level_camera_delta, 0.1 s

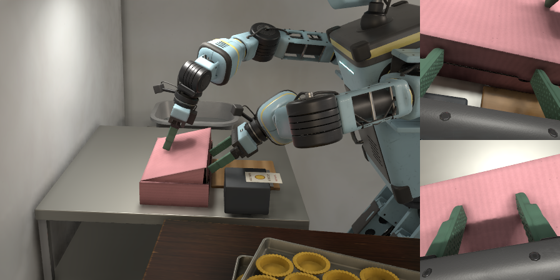R -105 488 1293, -35 94 1, 3 0 100, 59. L 26 492 1178, -79 62 2, 4 1 100, 104. Base. Camera 580, 1 35 94, 100 -3 0

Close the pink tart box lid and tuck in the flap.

R501503500500500499500 L498500500500499500500 B500500500
